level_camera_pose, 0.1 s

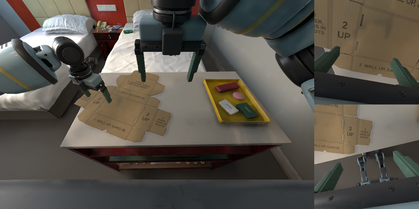R 25 172 231, 0 100 0, 100 0 0, 110. L -273 367 336, 2 100 -1, 94 -2 -34, 110. Base. Head 0 52. Camera 1273, 0 78 62, 100 0 0
R506543308500600500600500500110 L432592334502600499594498466110 B500500500 E500500

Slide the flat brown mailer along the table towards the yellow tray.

L432591335500600499594500465110 E501500
